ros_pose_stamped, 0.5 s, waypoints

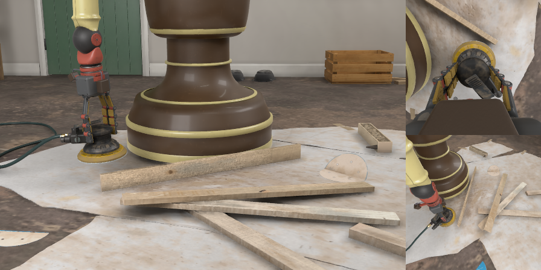R 410 -248 153, -8 4 -100, 90 -42 -9, 78. Camera 1802 228 505, -96 -11 -25, -12 99 -1
pose: {position: {x: 0.4105, y: -0.2484, z: 0.1526}, orientation: {x: -0.843, y: -0.537, z: 0.022, w: 0.040}}
gripper: {position: 0.0776}

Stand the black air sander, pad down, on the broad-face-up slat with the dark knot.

pose: {position: {x: 0.4556, y: -0.1726, z: 0.2244}, orientation: {x: -0.862, y: -0.504, z: 0.032, w: 0.041}}
gripper: {position: 0.0622}
